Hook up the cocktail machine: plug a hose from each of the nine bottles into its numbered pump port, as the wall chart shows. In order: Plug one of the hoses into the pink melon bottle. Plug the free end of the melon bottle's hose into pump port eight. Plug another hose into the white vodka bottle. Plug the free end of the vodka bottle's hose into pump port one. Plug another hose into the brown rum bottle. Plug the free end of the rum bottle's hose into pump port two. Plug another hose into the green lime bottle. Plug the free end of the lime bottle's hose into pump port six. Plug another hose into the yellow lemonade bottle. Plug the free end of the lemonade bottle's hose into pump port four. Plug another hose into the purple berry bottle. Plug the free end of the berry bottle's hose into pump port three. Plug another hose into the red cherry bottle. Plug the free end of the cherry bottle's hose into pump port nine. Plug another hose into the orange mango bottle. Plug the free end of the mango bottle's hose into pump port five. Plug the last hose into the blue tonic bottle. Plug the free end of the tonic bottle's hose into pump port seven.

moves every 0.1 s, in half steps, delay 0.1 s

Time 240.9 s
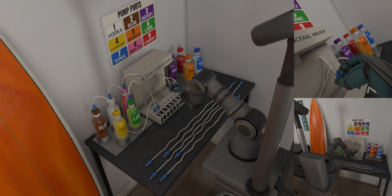C538 R512732569412513546545492589008t513529605i520549605m505550606e546664485

hold
hold
hold
hold
R500506500
R500516502
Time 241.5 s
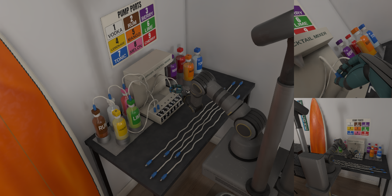C538 R512732569411509544543490590008t513529605i520549605m505550606e546666486

R500528502
R500536502
R502540500
R502540500
R502532500
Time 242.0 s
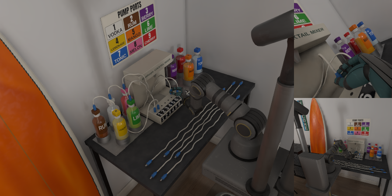C538 R512738569411509544543490590008t513529605i520549605m505550606e545671488

R500524502
R500516500504500499500
R500512500
R500508498506500501500
hold
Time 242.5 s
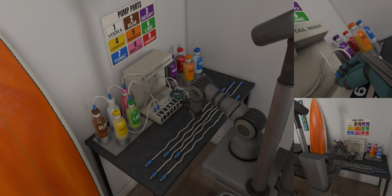C538 R512742569411508544543489589008t514529605i520549605m505550605e545675489

hold
R500502500500500500500
hold
hold
R500508500504500497500
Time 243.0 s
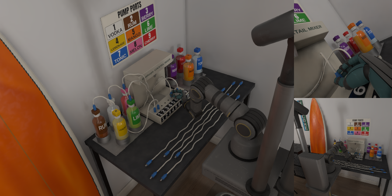C538 R513742569411507544543488589008t514529605i520549605m505550605e545676489

R498516498509500494500
R497524496516500491500
R495532495520500488500
R495532495522500487500
R495534495522500487500
